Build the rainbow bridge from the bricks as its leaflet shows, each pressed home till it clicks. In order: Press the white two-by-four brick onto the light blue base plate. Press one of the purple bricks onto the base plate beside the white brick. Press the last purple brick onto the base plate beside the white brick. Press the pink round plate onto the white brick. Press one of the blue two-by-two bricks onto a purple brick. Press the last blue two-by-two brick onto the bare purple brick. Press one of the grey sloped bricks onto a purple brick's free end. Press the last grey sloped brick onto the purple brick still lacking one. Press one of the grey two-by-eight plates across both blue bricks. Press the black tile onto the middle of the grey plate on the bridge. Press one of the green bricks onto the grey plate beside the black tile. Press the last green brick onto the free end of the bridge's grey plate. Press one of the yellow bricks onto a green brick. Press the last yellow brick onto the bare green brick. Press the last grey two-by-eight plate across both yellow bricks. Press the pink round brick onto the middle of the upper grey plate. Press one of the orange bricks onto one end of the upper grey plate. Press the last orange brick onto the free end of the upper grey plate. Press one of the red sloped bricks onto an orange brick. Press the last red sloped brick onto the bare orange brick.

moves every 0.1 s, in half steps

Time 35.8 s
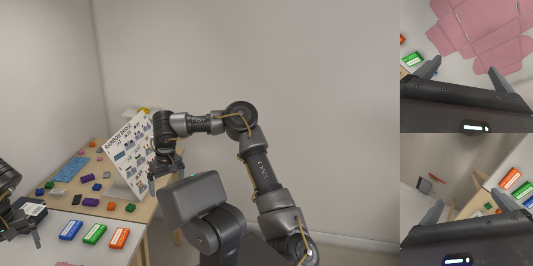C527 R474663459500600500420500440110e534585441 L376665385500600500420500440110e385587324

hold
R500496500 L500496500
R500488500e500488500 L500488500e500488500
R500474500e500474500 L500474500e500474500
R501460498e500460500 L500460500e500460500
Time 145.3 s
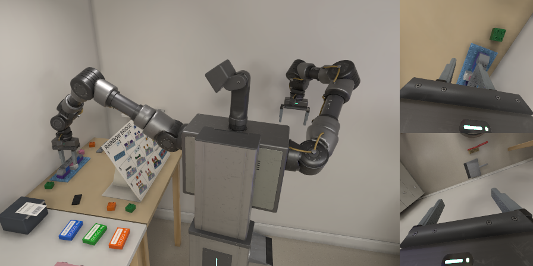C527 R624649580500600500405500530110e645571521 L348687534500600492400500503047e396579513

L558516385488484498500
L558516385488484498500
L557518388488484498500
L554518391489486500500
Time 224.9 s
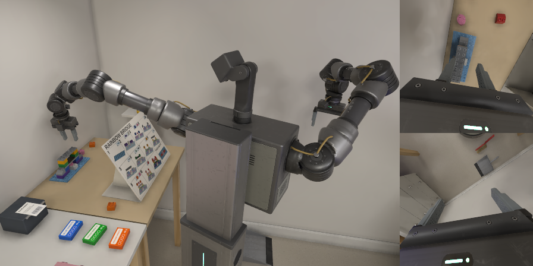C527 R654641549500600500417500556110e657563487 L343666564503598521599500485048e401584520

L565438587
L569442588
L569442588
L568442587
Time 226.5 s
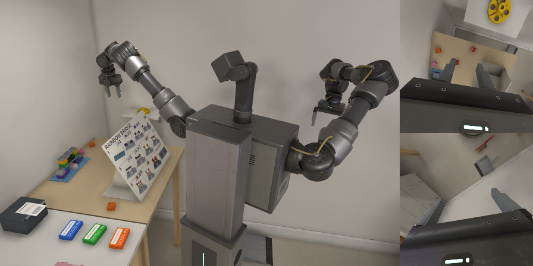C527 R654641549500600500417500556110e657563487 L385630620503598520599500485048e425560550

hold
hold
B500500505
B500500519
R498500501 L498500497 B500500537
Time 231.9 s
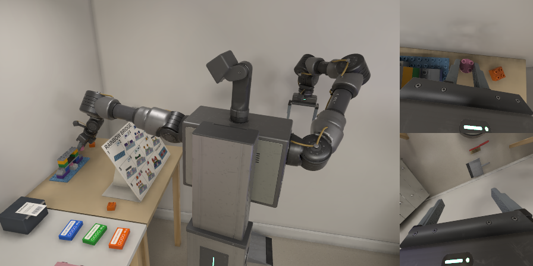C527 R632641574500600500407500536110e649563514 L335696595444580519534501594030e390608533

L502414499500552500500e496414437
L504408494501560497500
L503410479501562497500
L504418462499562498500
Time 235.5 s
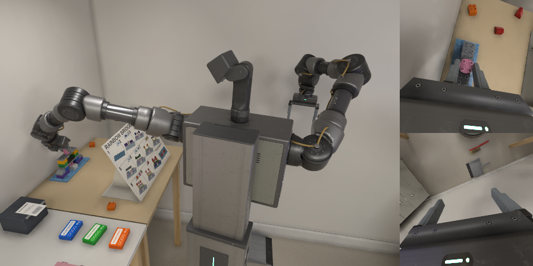C527 R632641574500600500407500536110e649563514 L337680557508580559599500485030e388593493

L502522504496500500500
L502522504
hold
L501516502
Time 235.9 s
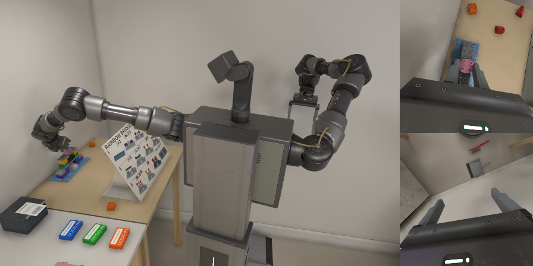C527 R632642573500600500407500536110e649563514 L337681557508581558599501485030e388593494

L500510500
L500506500499500498500
L499504498
L499502498500500500500
hold
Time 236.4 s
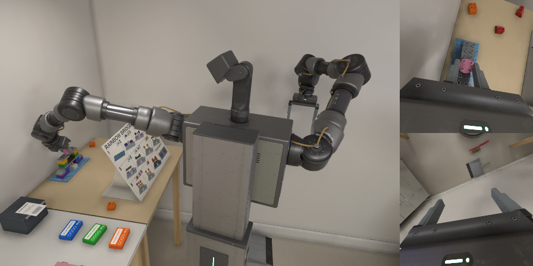C527 R632641574500600500407500536110e649563514 L337681557508581558599500485030e388593493

hold
L500502500500500500517
hold
hold
hold
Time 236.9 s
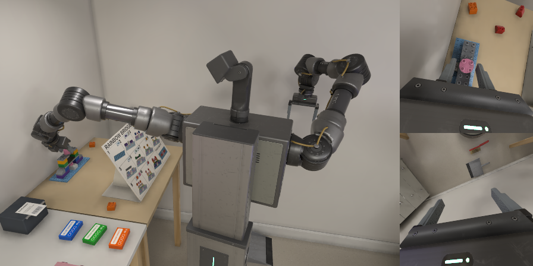C527 R632641574500600500407500536110e649563514 L337681557508581558599500485047e388593493

hold
hold
L502496499
L500478500
L499460503
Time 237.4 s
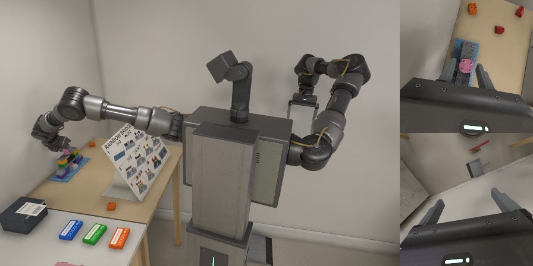C527 R632641574500600500407500536110e649563514 L337680557508581558599500485047e388592493

L503454525500494500500
L508462552500490500500
L511490586500484500500
L510518607500482500500
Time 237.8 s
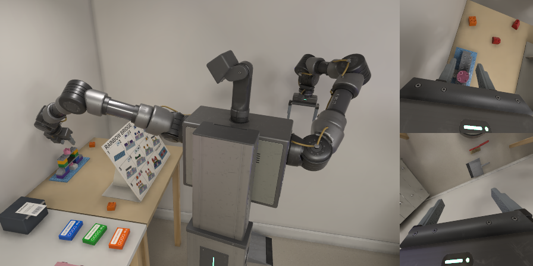C527 R632641573500600500407500536110e649563514 L338673566505581558600500492047e389587497

L513538616502482499500
L510542615500482500500
L513542616500480500500
L514542614500480500500e497548571
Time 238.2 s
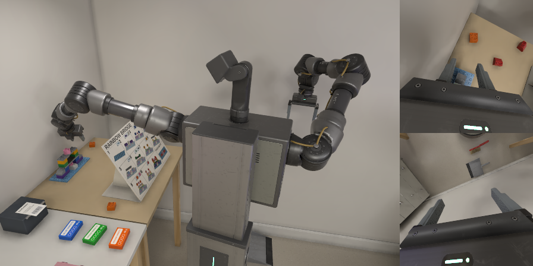C527 R632641574500600500407500536110e649563514 L340681589498581558600500504047e388593512

L514544614501480502500
L512546610501480502500
L510548598500482500500
L508546581500486500500
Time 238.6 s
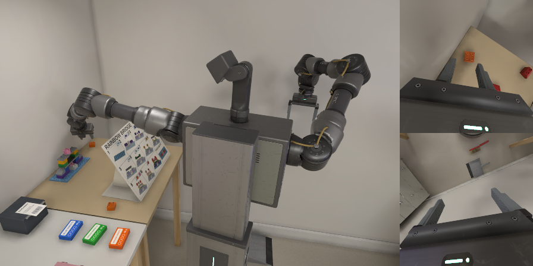C527 R632641574500600500407500536110e649563514 L342690610490581558599499517047e389605527

L506542553501488502500
L504534531501492502500
L503518514
L500506504
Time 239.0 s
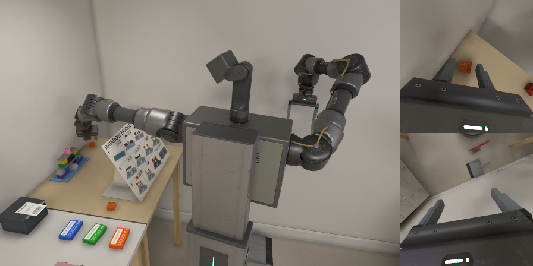C527 R632641574500600500407500536110e649563514 L343697618487581557597500523047e390613533

hold
hold
hold
L502508499500498500500
L501518497
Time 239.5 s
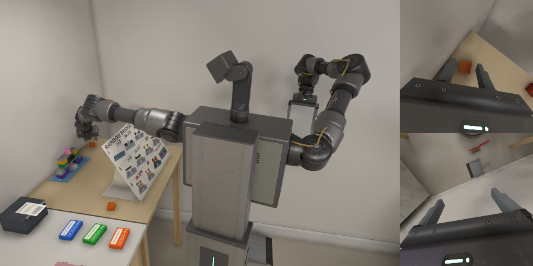C527 R632641574500600500407500536110e649563514 L343698618486581557597500523047e390613533

L504528498
L502532499
L502530499
L499522498
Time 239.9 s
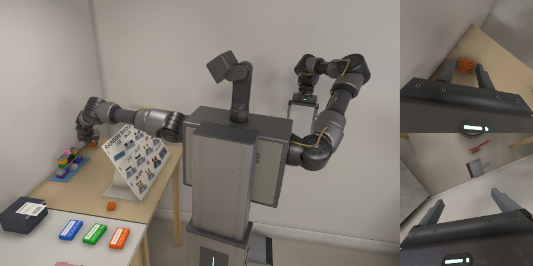C527 R632641574500600500407500536110e649563514 L343704618486581557597500524047e390616535

L500512500
hold
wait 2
L499498498500500500460
L499498498500500500460
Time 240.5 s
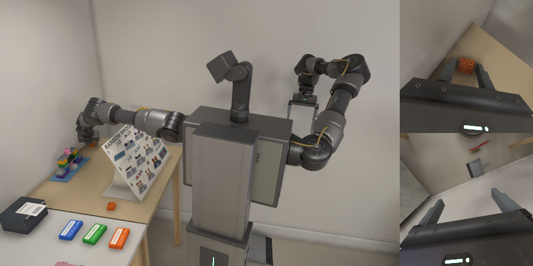C527 R632641574500600500407500536110e649563514 L343705618486581557597500524047e390617536

L500498500500500500460
L502500499500500500460
L500500500500500500469
L500500500
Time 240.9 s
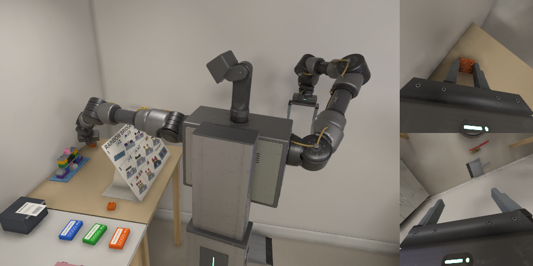C527 R632641574500600500407500536110e649563514 L343705618486581557597500524031e390617535

L500496500
L502478499
L500456496
L499434480500508500500
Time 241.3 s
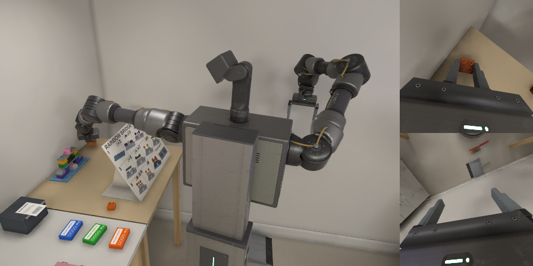C527 R632641574500600500407500536110e649563514 L343700617486581557597500523030e390614534

L497424457500514500500
L493422428500520500500
L491430404500524500500e492428424
L489436392500524500500
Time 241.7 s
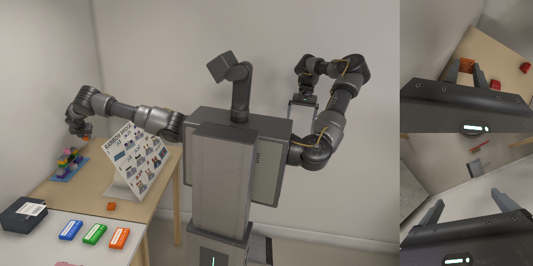C527 R632641574500600500407500536110e649564514 L342685603494581558600501510030e388600523

L490442389501524497500
L489444387499524498500
L488446390500524500500
L490454398500522500500
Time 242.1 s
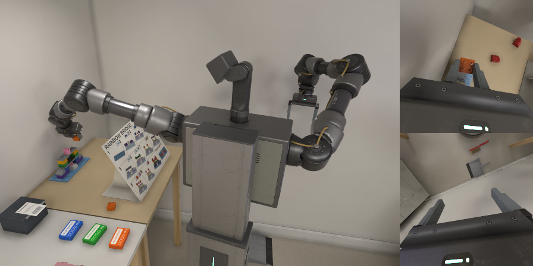C527 R632641574500600500407500536110e649564514 L340674581503581559600501494030e389590508

L492468410499518498500
L494488434499514498500
L494504456500510500500
L498510479500506500500
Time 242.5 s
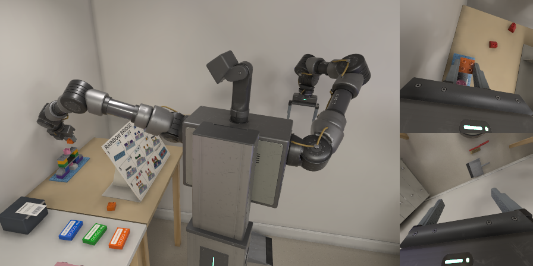C527 R632641574500600500407500536110e649564514 L338672569509581558599500485030e389588500

hold
hold
hold
hold
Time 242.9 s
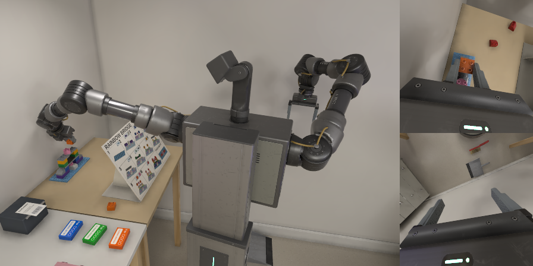C527 R632641574500600500407500536110e649564514 L339673568509581558599500485030e389588499

L500506500
L500514500
L500522500
L500524500
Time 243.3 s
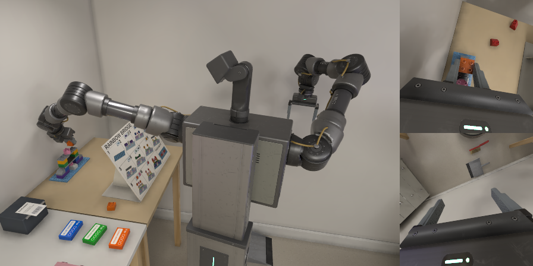C527 R632641574500600500407500536110e649564514 L339676568509581558599500485030e389590500

L500524500
L500520500
L499514498
L497510499
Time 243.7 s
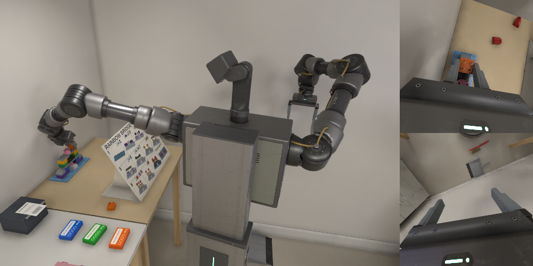C527 R632641574500600500407500536110e649564514 L338680568509581558599500485030e388592500

L499506498
hold
L504502498
L504502500
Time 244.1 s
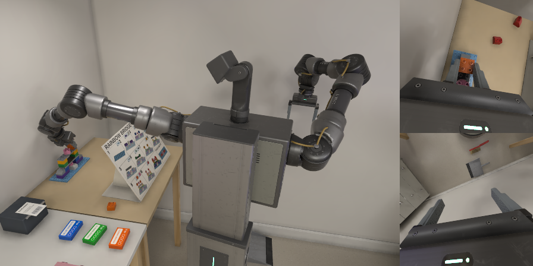C527 R632641574500600500407500536110e649564514 L338680568509581558599500485030e387593500

L504502503
L500502504
L497502504
L496502500
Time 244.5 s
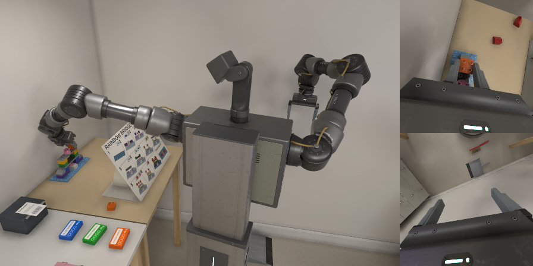C527 R632641574500600500407500536110e649564514 L338680569509581558599500485030e387593500

L499502498
L502504499
L502510499
L503516501497500499500
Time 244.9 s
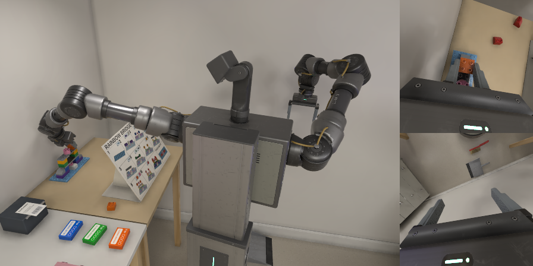C527 R632641574500600500407500536110e649564514 L338680569508580559599501485030e387593500

L503520501496500500500
L504524503
hold
hold
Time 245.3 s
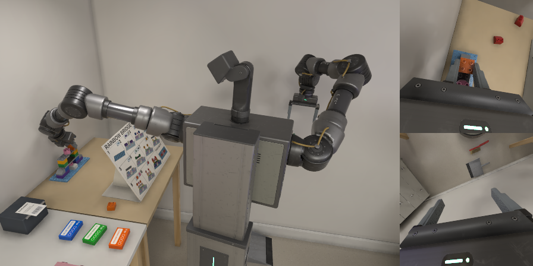C527 R632641573500600500407500536110e649564514 L338681569508581558599501485030e387594501

L501514502
L502508499499500498500
L502506499
L502504499
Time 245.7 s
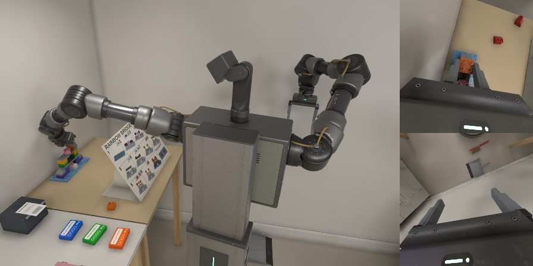C527 R632641574500600500407500536110e649564514 L338681569508581558599501485030e387594500

hold
hold
L502504499499500498517
hold
hold
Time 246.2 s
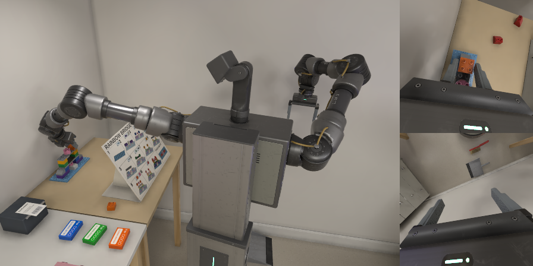C527 R632641574500600500407500536110e649564514 L339681568509581558599500485044e387594500

hold
hold
hold
L500486500
